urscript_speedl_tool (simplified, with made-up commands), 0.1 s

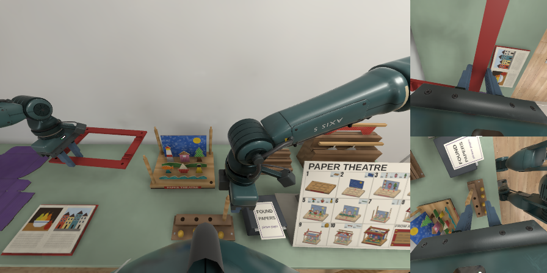R 75 387 191, 1 100 1, -1 1 -100, 30. L -460 426 361, -1 100 0, -10 0 -100, 29. Base. Head 0 41. Camera 625, 0 66 75, 100 0 0

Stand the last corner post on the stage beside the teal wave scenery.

right: speedl(in_tool([-0.013, 0.071, 0.018, 0.00, 0.00, 0.00]), a=5)
right: rq_move(185)
left: speedl(in_tool([0.141, -0.037, -0.146, 0.00, 0.07, -0.19]), a=5)
left: rq_move(255)
set_base([0.000, 0.000, 0.00])
set_head([0.00, 0.00])
